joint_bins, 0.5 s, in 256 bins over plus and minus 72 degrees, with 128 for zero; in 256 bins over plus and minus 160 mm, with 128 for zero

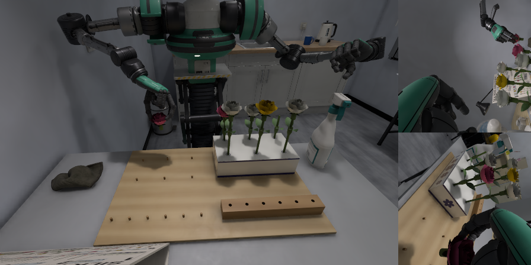R joints 70 84 -85 132 80 -36 -43, 392 -188 979, 42 -6 -91, 14 99 0, 42, tips 16 17 124, 24 74 125, 6 75 125, -10 42 56, -22 42 51. L joints -5 50 31 92 135 -84 -119, 427 387 1108, 73 -52 -45, 25 81 -53, 10, tips 15 -29 124, 15 -65 125, 6 -43 74, -10 -40 66, -22 -39 59. Torso joints 331. Base. Camera 961 -97 1272, -84 6 -54, 9 100 -3

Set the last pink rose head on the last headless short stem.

140 99 137 127 135 109 136 73 128 128 128 128 128 128 128 128 128 128 128 128 128 128 128 128 128 128 128 128 128 128 26 128 128 128 128 128 128 128 128 128 128 128 128 128 128 128 129 128 128 128
